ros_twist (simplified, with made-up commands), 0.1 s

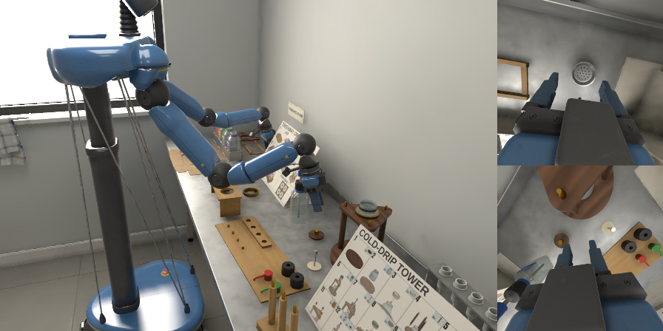R 581 -525 187, 24 -15 -96, -56 -83 -1, 34. L 724 307 64, 23 -1 -97, 0 -100 1, 80. Base. Camera 2 -1535 824, 28 87 -40, 95 -30 1

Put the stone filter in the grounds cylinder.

right_twist: {linear: {x: -0.070, y: -0.175, z: -0.129}, angular: {x: 0.28, y: 0.38, z: -0.36}}
right_gripper: {position: 0.034}
left_twist: {linear: {x: 0.001, y: -0.002, z: -0.009}, angular: {x: -0.01, y: -0.04, z: 0.05}}
left_gripper: {position: 0.080}
cmd_vel: {linear: {x: 0.000, y: 0.000}, angular: {z: 0.00}}
